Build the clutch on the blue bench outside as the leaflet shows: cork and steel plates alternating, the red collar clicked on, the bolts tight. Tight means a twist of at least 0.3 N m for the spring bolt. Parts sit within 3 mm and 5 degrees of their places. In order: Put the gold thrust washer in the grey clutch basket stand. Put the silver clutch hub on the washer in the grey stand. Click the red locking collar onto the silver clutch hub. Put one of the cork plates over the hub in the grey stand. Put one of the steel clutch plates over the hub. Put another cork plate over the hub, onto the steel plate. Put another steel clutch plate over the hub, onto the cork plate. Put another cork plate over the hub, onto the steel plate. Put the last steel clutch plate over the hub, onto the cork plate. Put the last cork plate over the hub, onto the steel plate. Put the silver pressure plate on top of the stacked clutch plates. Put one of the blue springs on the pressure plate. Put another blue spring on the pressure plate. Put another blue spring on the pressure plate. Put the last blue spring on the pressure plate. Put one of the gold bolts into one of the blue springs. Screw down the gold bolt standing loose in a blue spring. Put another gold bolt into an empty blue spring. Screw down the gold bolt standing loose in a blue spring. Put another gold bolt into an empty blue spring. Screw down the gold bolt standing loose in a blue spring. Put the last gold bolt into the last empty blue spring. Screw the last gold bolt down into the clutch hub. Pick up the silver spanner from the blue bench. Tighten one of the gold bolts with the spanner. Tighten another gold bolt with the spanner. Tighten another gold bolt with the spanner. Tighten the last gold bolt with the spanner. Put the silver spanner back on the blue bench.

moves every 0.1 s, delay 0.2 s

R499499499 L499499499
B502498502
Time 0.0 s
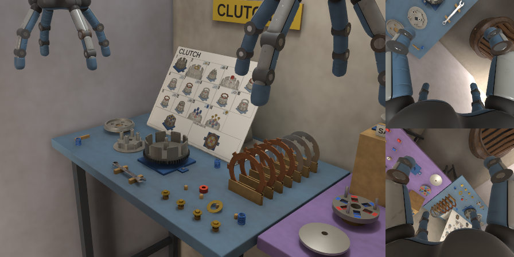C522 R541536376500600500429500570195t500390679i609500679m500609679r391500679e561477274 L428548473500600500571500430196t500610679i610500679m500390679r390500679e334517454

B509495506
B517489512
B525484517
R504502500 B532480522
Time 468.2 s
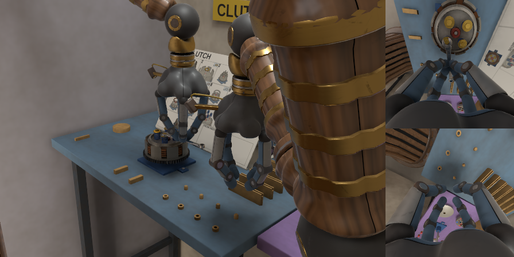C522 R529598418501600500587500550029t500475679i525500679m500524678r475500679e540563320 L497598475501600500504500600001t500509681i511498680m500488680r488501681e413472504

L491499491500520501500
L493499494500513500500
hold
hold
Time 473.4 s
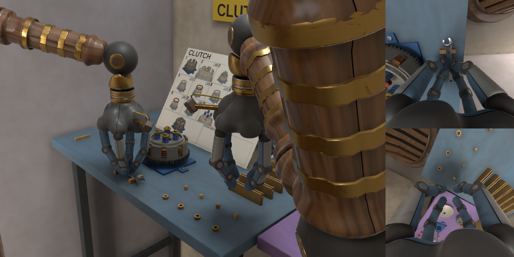C522 R529598418501600500587500550029t500475679i525500679m500524678r475500679e541563321 L461619469500600500490500400001t500509681i511498681m500488680r488501681e363515466

Lt500513499i510502498m500490498r490499498
Lt500513500i511502500m500489500r490499500
Lt500509500i509501501r491499501
hold
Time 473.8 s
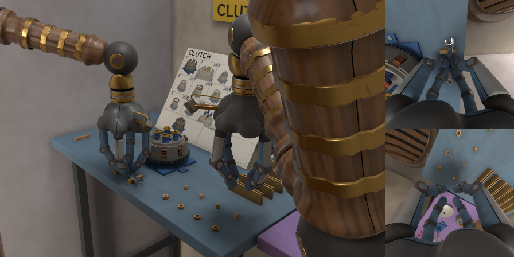C522 R529598418501600500587500550029t500475679i525500679m500524678r475500679e541563321 L461619469500600500490500400018t500520679i518500678m500482678r482500678e363515466

hold
hold
hold
L500493498
L500485499
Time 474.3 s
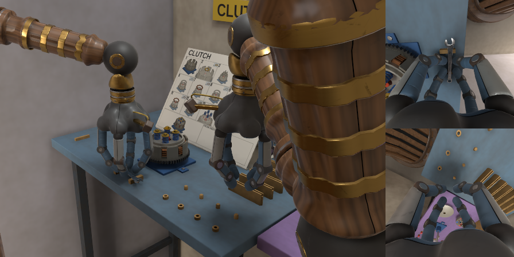C522 R529598418501600500587500550029t500475679i525500679m500524678r475500679e541563321 L461619469500600500490500400026t500523679i523500679m500477679r477500679e363515466

L500476502
L500470506
L500471516
L500477526
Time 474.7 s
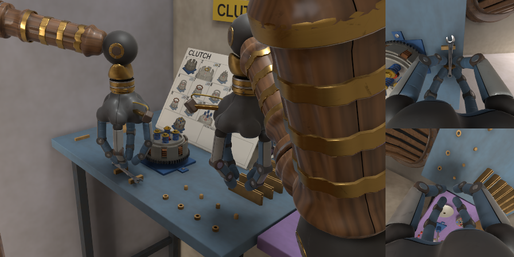C522 R529598418501600500587500550029t500475679i525500679m500524678r475500679e541563321 L461609471500600500490500400026t500523679i523500679m500477679r477500679e361511468

L500484540e504483514
L499489551e506482516
L499493557e509485516
L499495559e511489515
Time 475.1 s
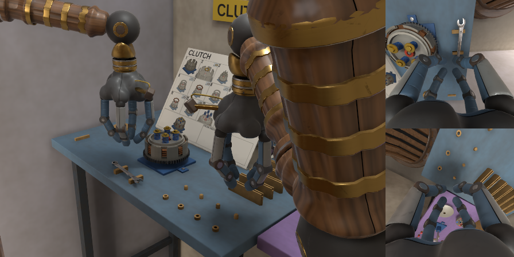C522 R529598418501600500587500550029t500475679i525500679m500524678r475500679e541563321 L461602487500600500490500400026t500523679i523500679m500477679r477500679e362504473

L500495559e513490515
L499495559e516491516
L499496559e518492516
L499496559e521494516
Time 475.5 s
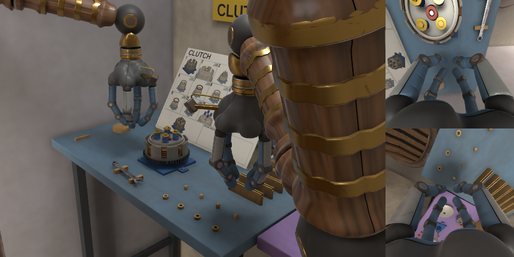C522 R529598418501600500587500550029t500475679i525500679m500524678r475500679e540563320 L461600514500600499490499400026t500523679i523500679m500477679r477500679e368499480

L499495559e523494516
L499496558e526495516
L499496552e526496515
L499496543e524497513
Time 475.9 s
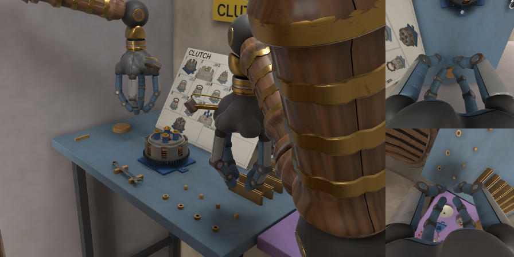C522 R529598418501600500587500550029t500475679i525500679m500524678r475500679e540563320 L462599541500600499490499401026t500523679i523500679m500477679r477500679e378496487

L499497529e518498509
L499498516
L500499506
hold
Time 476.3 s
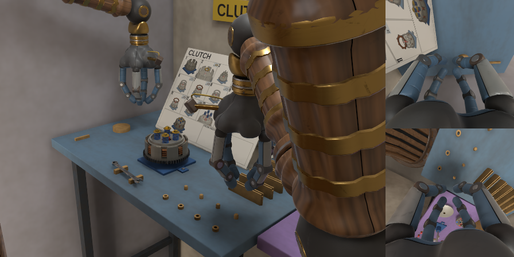C522 R529598418501600500587500550029t500475679i525500679m500524678r475500679e540563320 L462598555500600499490499401026t500523679i523500679m500477679r477500679e386495491

hold
hold
hold
hold
